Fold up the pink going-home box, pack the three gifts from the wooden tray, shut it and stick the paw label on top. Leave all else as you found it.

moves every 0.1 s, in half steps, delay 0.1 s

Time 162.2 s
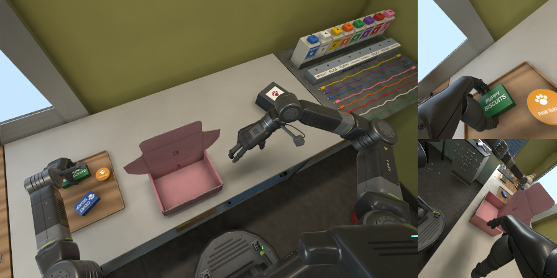C559 R541669343501600500409501459096t515488623i524604625m506606625r490540566l479539560e636638344 L374701329500600500553500415055t515489625i524418626m506421625r490460566l479461560e430642244

Li500505500
Li500505500
Li500506500
Lt500496499i500502499m500502499
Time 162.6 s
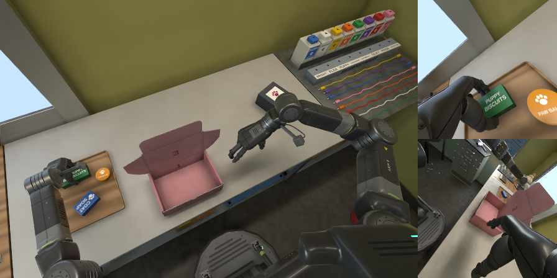C559 R541669343501600500409501459096t515488623i524604625m506606625r490540566l479539560e636638344 L374701329500600500553500415054t515490625i524422626m506420626r490460566l479461560e430642244

Lt500489499i500503499m500505499r500500498l500500498
Lt501484499i499505499m500507499r500500497l501500497
Lt501487499
L502492498t501486499i499509499m500507499r500500497l501499497
